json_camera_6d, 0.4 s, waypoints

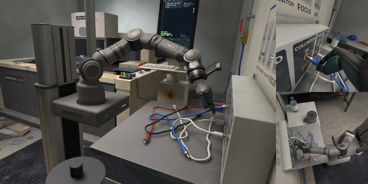R 249 61 603, 39 92 -2, -45 17 -87, 0, tips 13 32 104, 14 44 106, 6 38 55. Base. Camera 318, 3 -96 -28
{"arm": {"position": [0.249, 0.061, 0.603], "rotation": [0.801, -0.350, -0.485, -0.454, 0.171, -0.874], "gripper": 0.000, "thumb": [0.013, 0.032, 0.104], "index": [0.014, 0.044, 0.106], "middle": [0.006, 0.038, 0.055]}, "base": [0.000, 0.000, 0.000]}

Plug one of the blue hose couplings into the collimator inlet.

{"arm": {"position": [0.250, 0.050, 0.603], "rotation": [0.805, -0.343, -0.485, -0.453, 0.174, -0.875], "gripper": 0.000, "thumb": [0.014, 0.043, 0.101], "index": [0.016, 0.033, 0.101], "middle": [0.006, 0.038, 0.054]}, "base": [0.000, 0.000, 0.001]}
